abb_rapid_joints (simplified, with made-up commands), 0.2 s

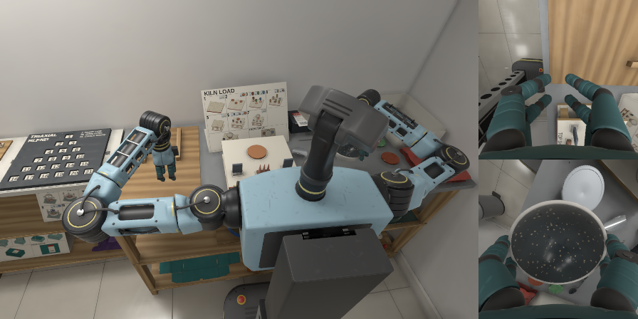R joints 68 70 -58 110 87 -103 0, 436 -329 192, 0 0 -100, 80 60 0, 112, tips 19 -74 125, 19 73 127, -19 73 127, -19 -74 126. L joints 106 97 -92 128 -83 102 35, 333 379 216, 0 0 -100, 100 5 0, 19, tips 19 18 131, 19 -18 131, -19 -18 131, -19 18 131. Torso joints 733. Base. Camera -298 210 918, 69 -9 -72, -11 -99 2
T_ROB_R: MoveAbsJ [68.3,70.4,-57.6,110.4,87.2,-103.5,0.5], v10, fine, tool0;
T_ROB_R: g_MoveTo 111.7;
T_ROB_R: Set_thumb [18.6,-73.6,125.4];
T_ROB_R: Set_index [18.6,72.9,126.7];
T_ROB_R: Set_middle [-18.6,72.9,126.5];
T_ROB_R: Set_ring [-18.6,-74.2,126.1];
T_ROB_L: MoveAbsJ [106.2,97.2,-92.0,128.3,-83.0,102.2,34.6], v10, fine, tool0;
T_ROB_L: g_MoveTo 19.0;
T_ROB_L: Set_thumb [18.8,17.6,131.3];
T_ROB_L: Set_index [18.6,-17.7,130.8];
T_ROB_L: Set_middle [-18.6,-18.1,130.9];
T_ROB_L: Set_ring [-18.6,18.3,130.8];
Set_torso [733.4];
Set_base [0.0,0.0,0.0];

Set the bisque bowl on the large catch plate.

T_ROB_R: MoveAbsJ [72.9,63.0,-58.6,109.1,87.7,-107.7,3.2], v200, fine, tool0;
T_ROB_R: Set_thumb [18.6,-54.2,131.9];
T_ROB_R: Set_index [19.6,31.4,134.7];
T_ROB_R: Set_middle [-17.6,42.4,134.5];
T_ROB_R: Set_ring [-17.6,-39.2,135.1];
T_ROB_L: MoveAbsJ [106.3,97.2,-91.9,128.2,-82.7,102.5,34.6], v10, fine, tool0;
T_ROB_L: g_MoveTo 19.2;
T_ROB_L: Set_thumb [18.8,17.5,131.3];
T_ROB_L: Set_index [18.6,-18.2,130.8];
T_ROB_L: Set_middle [-18.6,-18.2,130.9];
T_ROB_L: Set_ring [-18.6,18.4,130.8];
Set_torso [732.2];
Set_base [-0.1,-0.1,0.0];
